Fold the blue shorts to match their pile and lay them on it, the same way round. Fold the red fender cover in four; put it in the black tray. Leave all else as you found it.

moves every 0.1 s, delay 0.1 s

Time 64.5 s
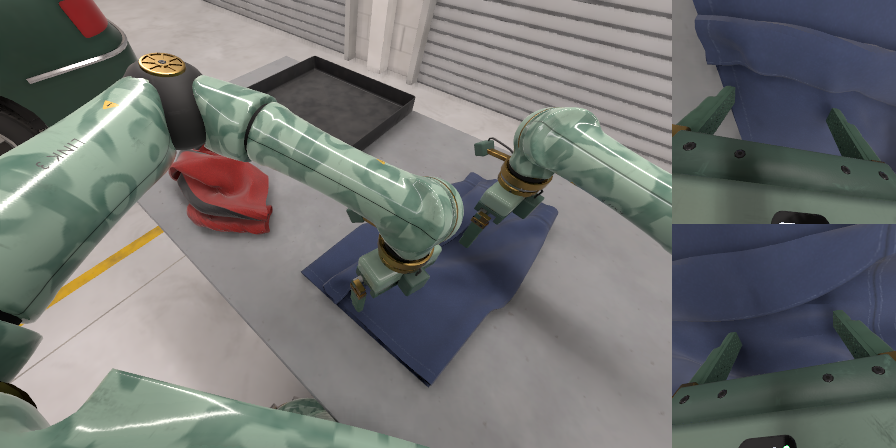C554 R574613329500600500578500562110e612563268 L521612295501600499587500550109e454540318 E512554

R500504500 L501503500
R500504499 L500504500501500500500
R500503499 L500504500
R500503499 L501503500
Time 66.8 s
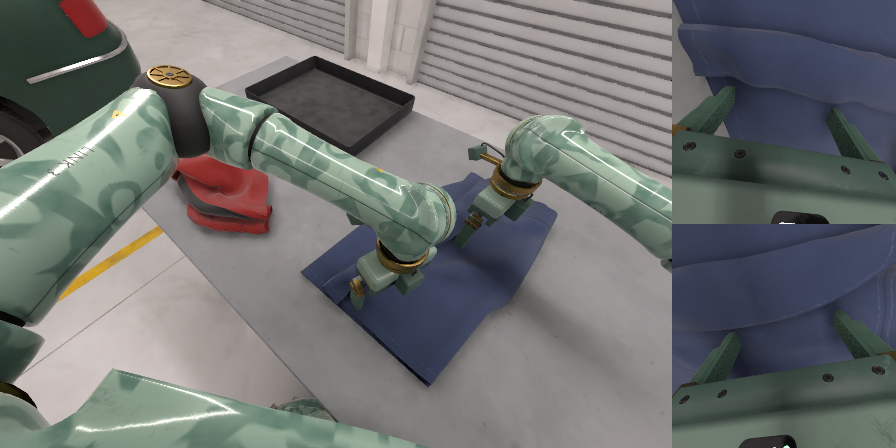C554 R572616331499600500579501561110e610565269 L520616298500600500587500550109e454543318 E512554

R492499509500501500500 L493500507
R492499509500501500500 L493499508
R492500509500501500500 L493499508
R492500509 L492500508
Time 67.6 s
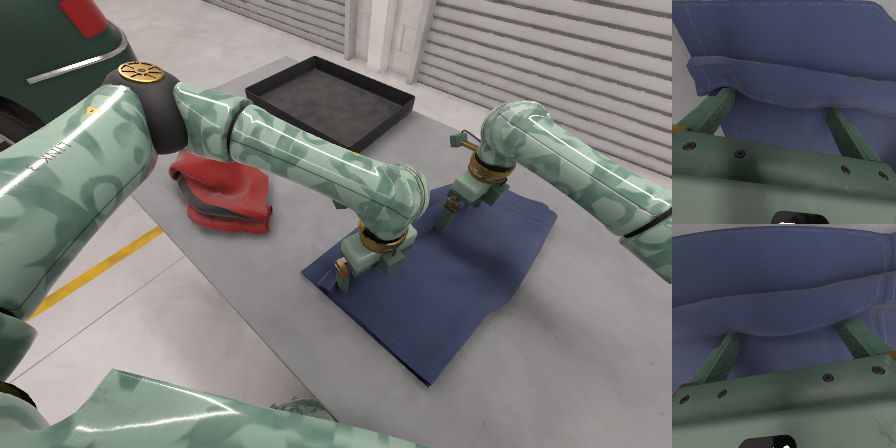C554 R565616339499600500581501559110e601565277 L514616306500600500587500550109e446543319 E512554

R490499510 L491500509
R490499510 L490500509
R491499510500501500500 L490499509
R491500510 L491499509
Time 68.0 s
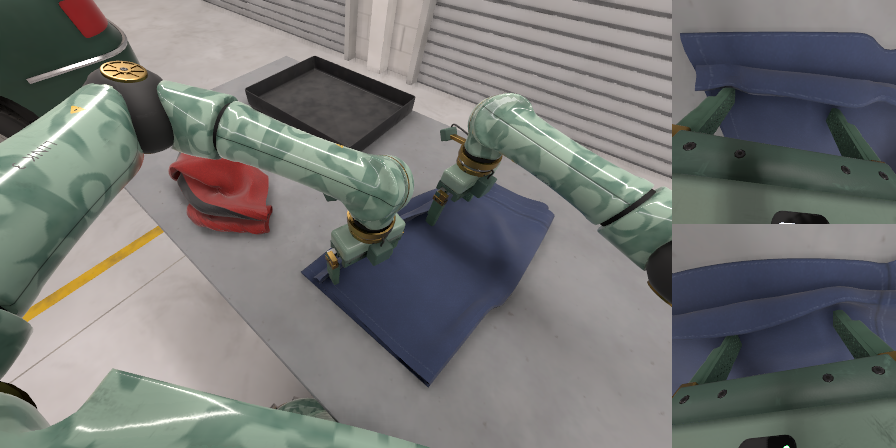C554 R561616344499600499582501558110e596564281 L510616310500600500587500550109e441543320 E512554

R492500508 L492500507
R494499505501501500500 L494500505
R496499503 L496500503
L498499501
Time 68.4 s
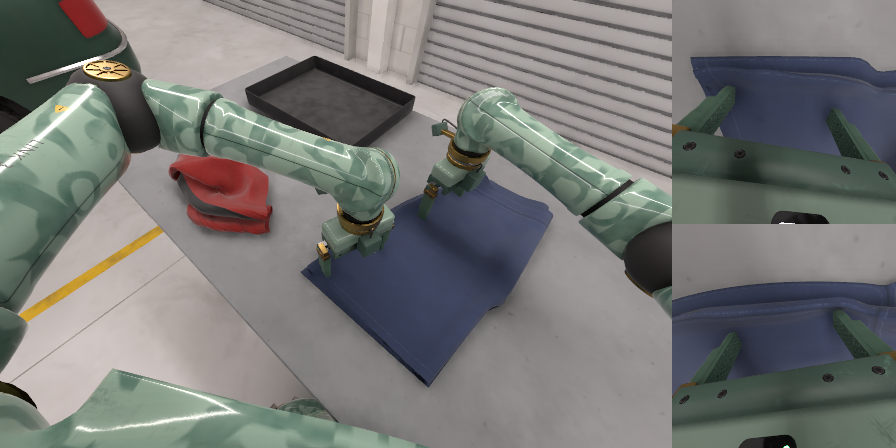C554 R558616348499600499583501556110e591563284 L507616313500600500587500550109e437543320 E512554

hold
hold
R500497499500500500460 L500498499500500500460
R499488499501501500490 L499489500501501500490
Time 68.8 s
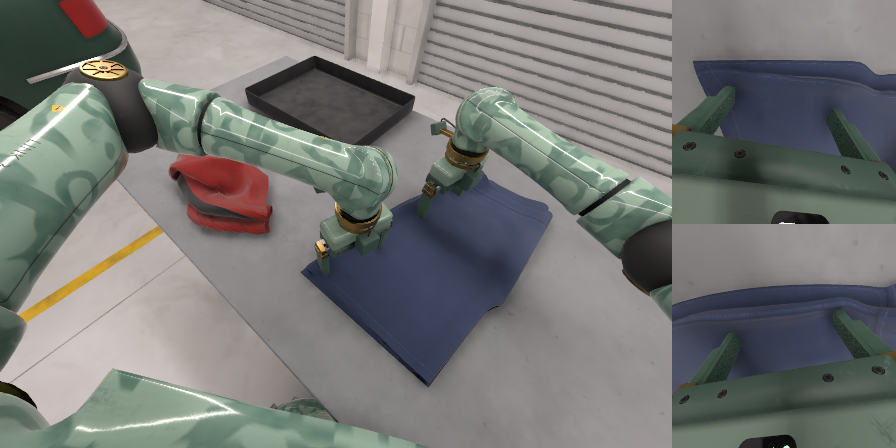C554 R557616348499600500583501556110e591563284 L506616314500600500587500550108e437543320 E512554

R499479498502503500460 L498479501502503500490
R498474495503506500469 L497473502502506501465
R496474493503509501500 L496474502503508501500
R494478491504511501500 L495479503504510501500e496489499
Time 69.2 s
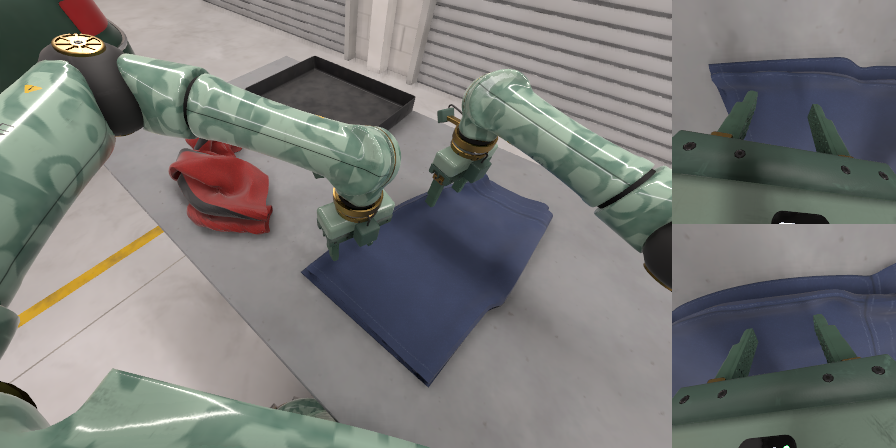C554 R556607347499600504586499550053e594560284 L505607314499600503590500544050e436537320 E512554

R494483488504513501500 L494483502504512501500
R493486485504514501500 L493486502504513501500
R492488482504515501500 L492487502505514501500
R491489478504515501500 L490489502505513501500
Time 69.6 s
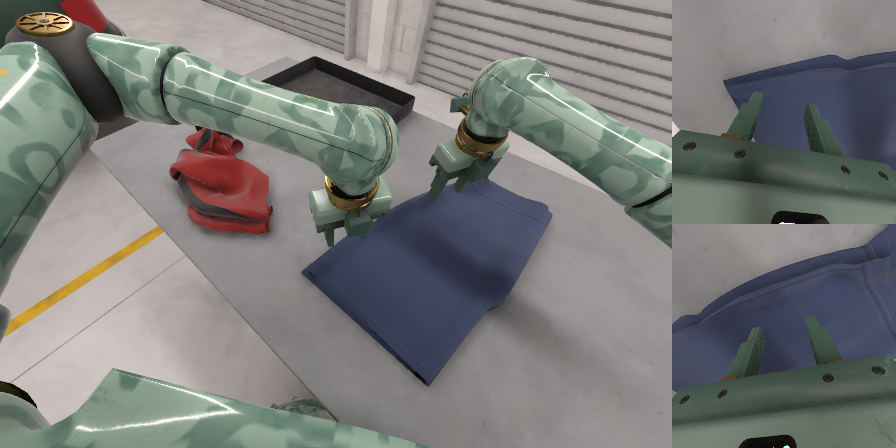C554 R554600341499599510595498532050e599556282 L502600316499600510596498527050e433533320 E512554

R490489475504514501500 L488490502505513501500
R489490472504514501500 L488491501504513501500
R488492469504514501500e510495494 L487492501504513501500
R487494466504514501500 L486493501505513501500
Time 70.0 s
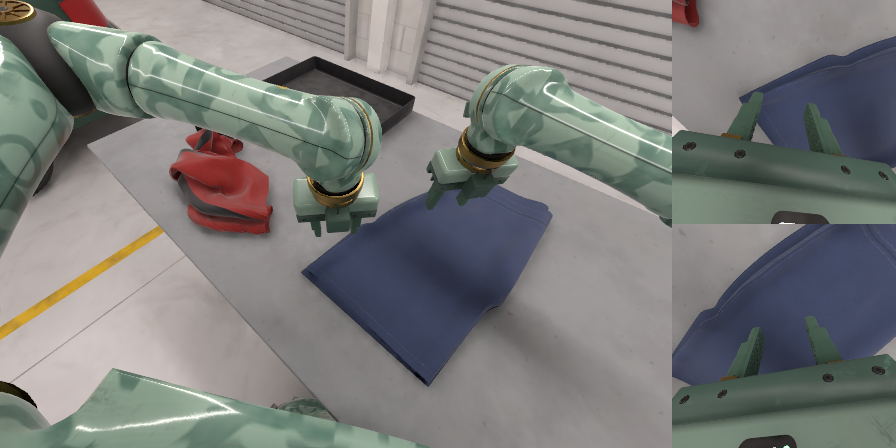C554 R549596330501598517599497510050e605552278 L497596316501599517600498507050e428530319 E512554

R486495464504514501500 L485495501505513500500
R487496465504514501500 L485496501504511500500
R487498467503512500500 L485498500503510501500
R490498472502509500500 L489499500503508501500
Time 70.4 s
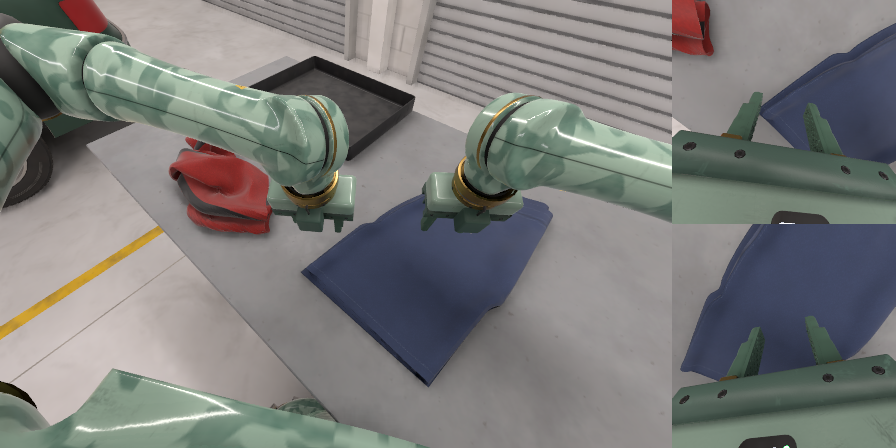C554 R543594315504597524599499489050e608549277 L491594317504597523599499488050e419530317 E512554

R493499480502506500500 L492499500502506501500
R496500489501503501500 L496499500
hold
R500499499499500500500
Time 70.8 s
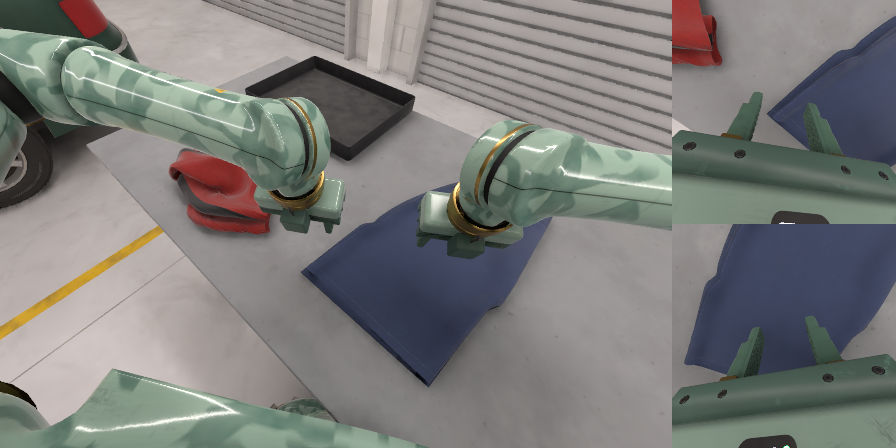C554 R541594308505596526598500481050e608545277 L488594317505597525598500481050e415531316 E512554

hold
hold
B500501499
B498505493
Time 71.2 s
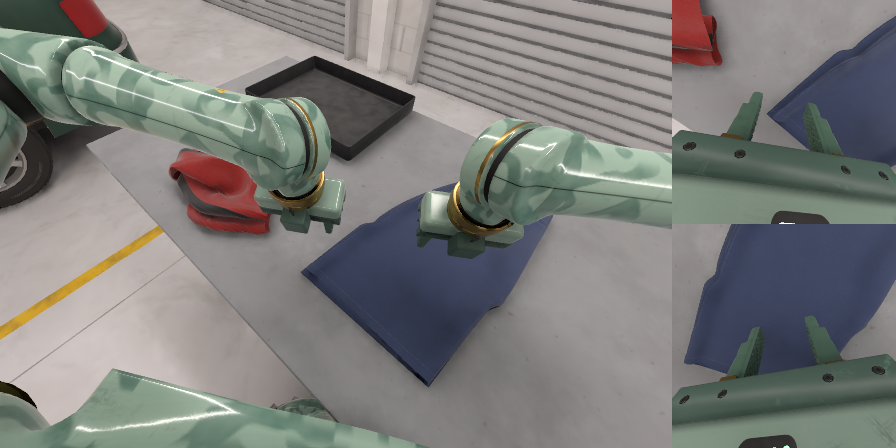C554 R541594308505597525598500481050e608545277 L488594317505597525598500481050e415531316 E512554

B494512481
B490521468
L498499498 B486530456
B483536446
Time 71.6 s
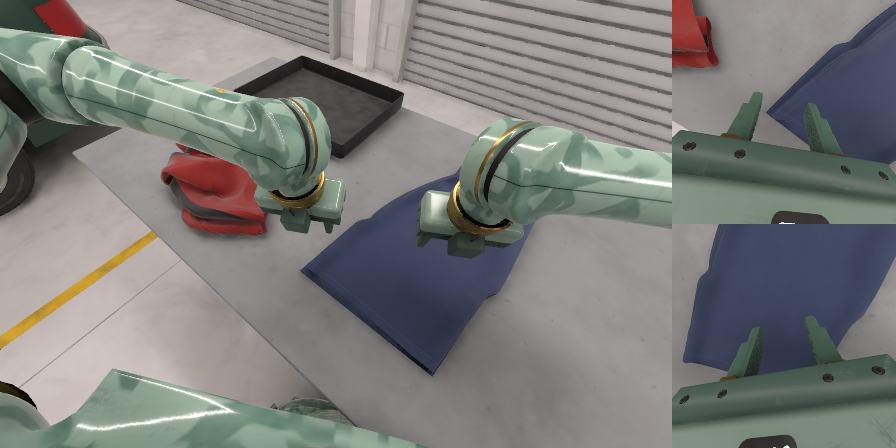C554 R541594308505597525598500481050e608545280 L488594317505597525598500481050e415531315 E512554

B482541439
B481545434
R499500500 B480546432
B481545433
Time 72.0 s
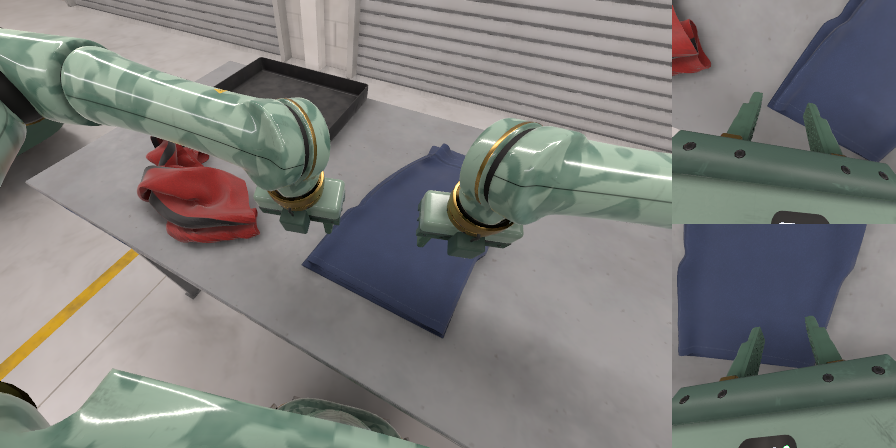C554 R541594308505597525598500481050e609545281 L488594317505597525598500481050e415531315 E512554

B482543437
B483538443
B486532452
B489524464
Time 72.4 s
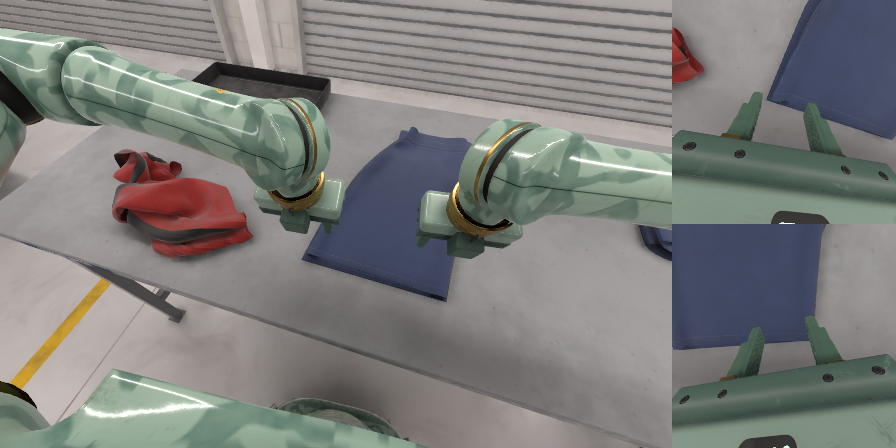C554 R541594308505597525598499481050e609545280 L488594317505597525598500481050e415531315 E512554

B493515477
B497507490
hold
hold
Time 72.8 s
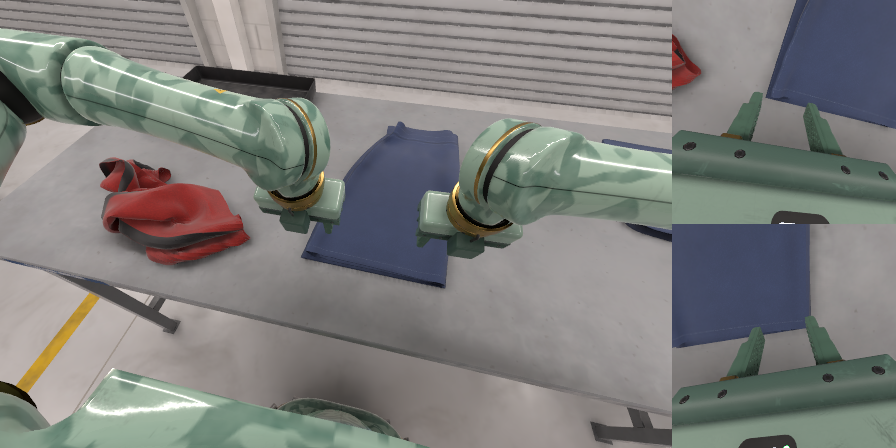C554 R541594308505597525598500481050e608545278 L488594317505597525598500481050e415531316 E512554

hold
hold
R500506498503501500500 L504506500503501499500
R500515497506502499500 L508515502506502498500
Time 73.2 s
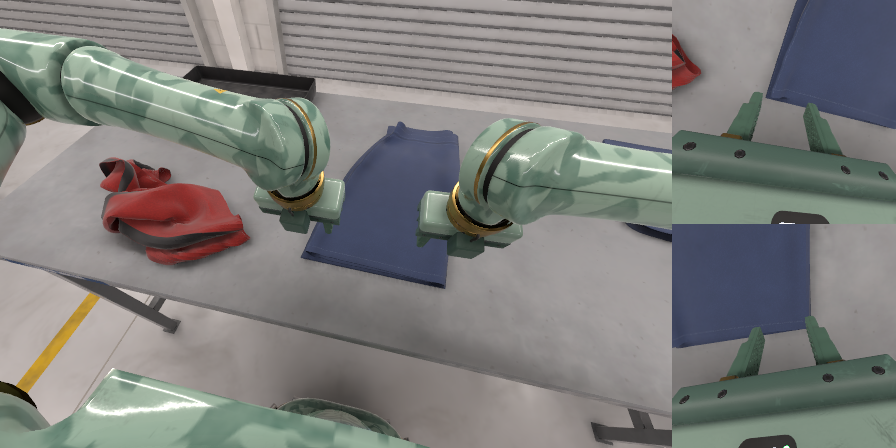C554 R541594308505596526598500481050e608545278 L488594317505596526598500481050e415531316 E512554

R501523496510502498500 L511523503509502498500
R501528496511502498500 L511527503511502498500
R500528496509502499500 L509528501509502498500
R500525497505501499500 L506526500505502498500
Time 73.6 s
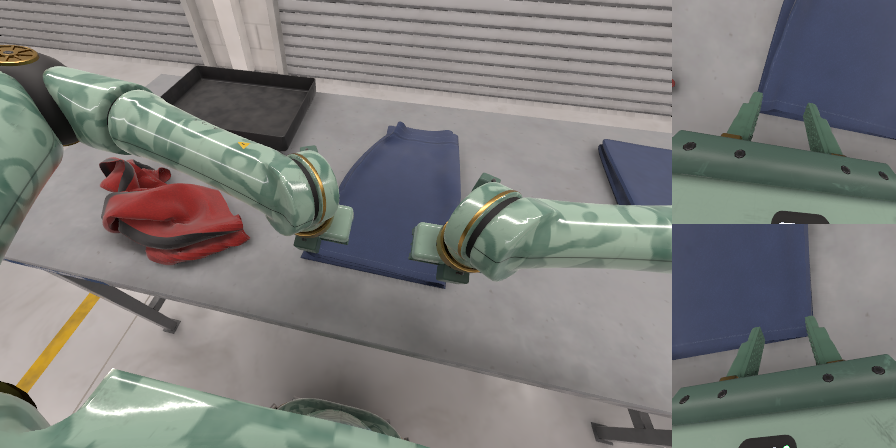C554 R541605306509592538598500478050e608552276 L492605318508592538598500478050e419539318 E512554

R500520499 L503521500503501499500
R500515500 L501514500
R500508499 L501507500
hold
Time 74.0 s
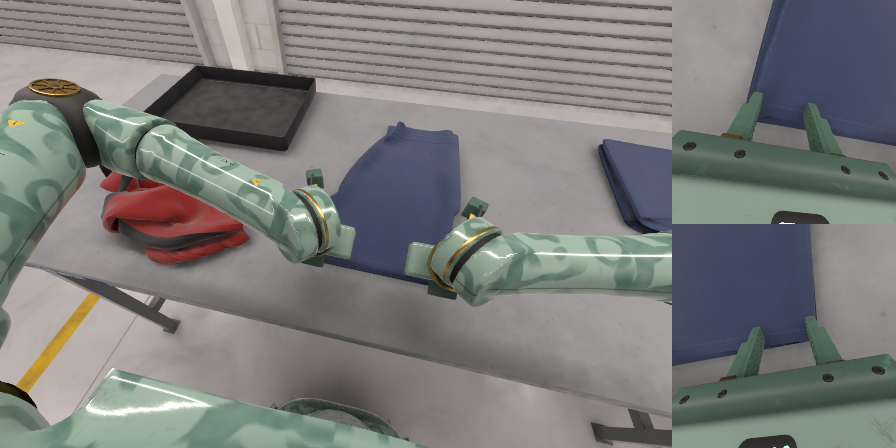C554 R541613306510591541597500477050e607560274 L494613319509590542597500477050e422546318 E512554

hold
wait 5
R499502500501501500500 L500501500
R499504500 L500503500
R498504500 L500504500499500500500
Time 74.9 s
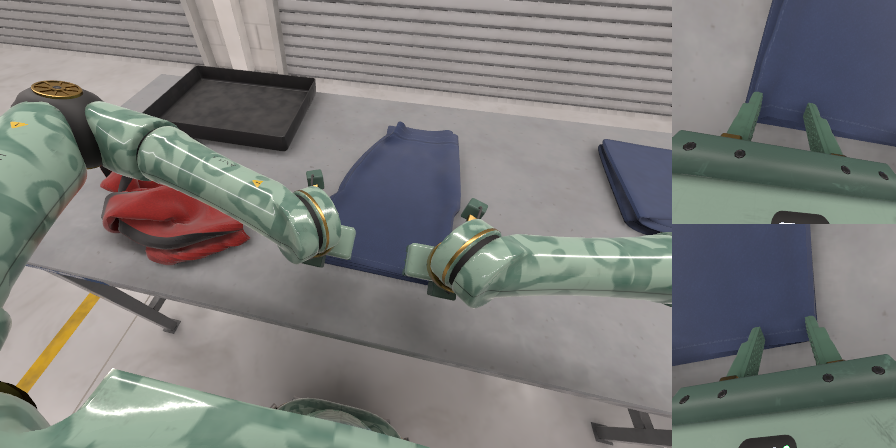C554 R541613306510591541597500477050e607561274 L494613319510590542597500477050e422547318 E512554

R498503500 L500504499
R499504500 L500504499
R499504500 L500504499
hold
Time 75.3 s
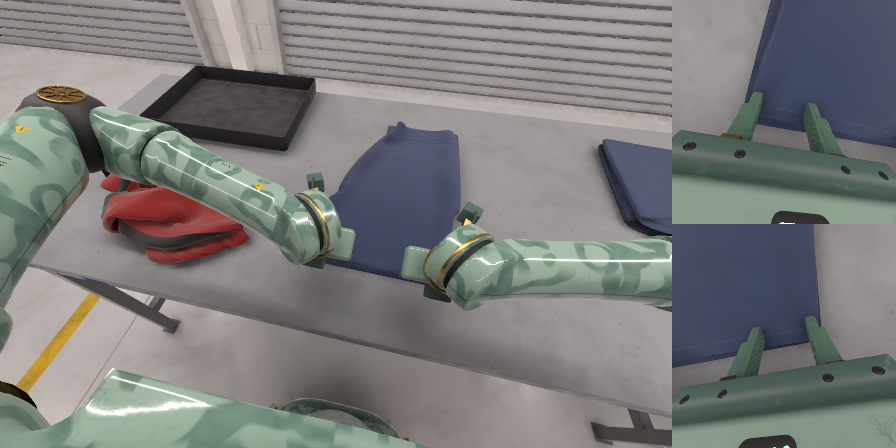C554 R540615306510590541597500477050e606562274 L494615319510591541597500477050e422548317 E512554

hold
hold
R500501500 L500500500
R500502501 L500501500
R500502501 L500501500
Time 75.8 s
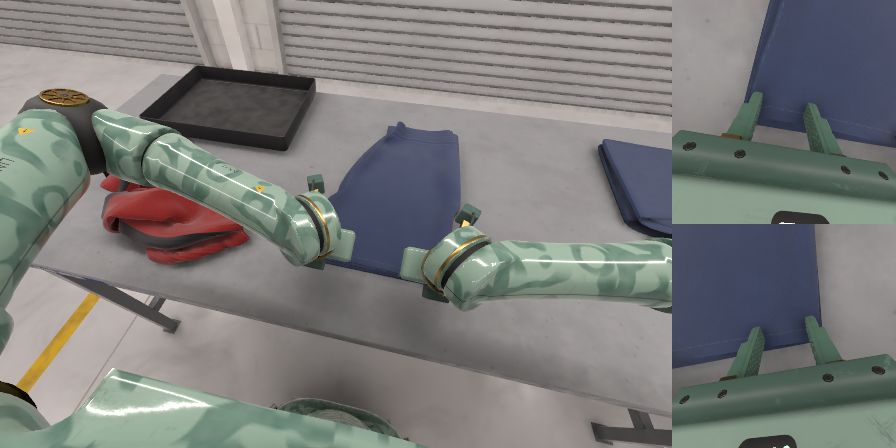C554 R540616306510590542597500477050e606562274 L494616319510591541597500477050e422549317 E512554

R500503501 L501501500
L501501501
L500501501
L500502501
hold
